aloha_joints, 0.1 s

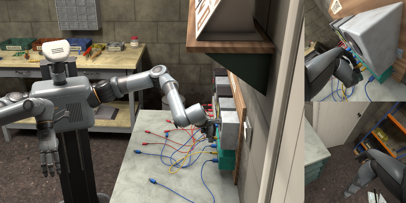R joints 79 58 -49 113 -113 95 -114, 503 -49 241, 0 0 -100, 100 0 0, 96, tips 17 -13 122, 29 106 123, 6 107 125, -18 107 121. L joints 95 93 -105 86 83 -109 153, 472 629 194, 6 16 -98, 82 -57 -4, 1, tips 27 -34 106, 25 -57 109, 6 -45 63, -14 -43 56. Torso joints 607. Base. Camera 1579 66 1002, -86 23 -45, 27 96 -3
[1.655, 1.631, -1.825, 1.502, 1.441, -1.897, 2.662, 0.01, 0.027, -0.034, 0.106, 0.025, -0.057, 0.109, 0.006, -0.045, 0.063, -0.014, -0.043, 0.056, 1.387, 1.019, -0.847, 1.967, -1.974, 1.658, -1.994, 1.00, 0.017, -0.013, 0.122, 0.029, 0.106, 0.123, 0.006, 0.107, 0.125, -0.018, 0.107, 0.121, 0.607, 0.000, 0.000, 0.000]

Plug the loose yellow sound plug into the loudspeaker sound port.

[1.654, 1.631, -1.826, 1.502, 1.433, -1.895, 2.665, 0.00, 0.028, -0.051, 0.098, 0.024, -0.040, 0.097, 0.006, -0.045, 0.063, -0.013, -0.042, 0.057, 1.387, 1.019, -0.847, 1.967, -1.975, 1.659, -1.994, 1.00, 0.017, -0.013, 0.122, 0.029, 0.106, 0.124, 0.006, 0.107, 0.125, -0.018, 0.107, 0.121, 0.607, 0.000, 0.000, 0.001]
